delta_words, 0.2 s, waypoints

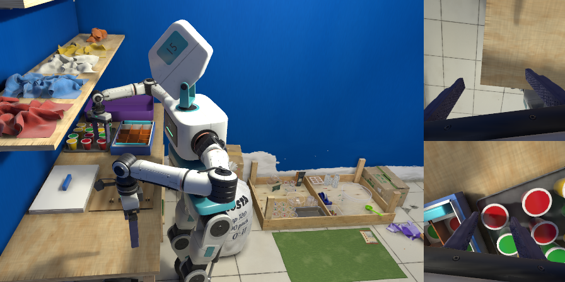R -590 890 1637, 0 100 0, -92 0 39, 66. L -237 794 822, 0 100 0, -37 0 93, 128. Base. Camera 956, 2 47 88, 100 -5 0

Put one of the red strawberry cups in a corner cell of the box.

R down 5 tipaway 0 close 1 L right 0 B500500500
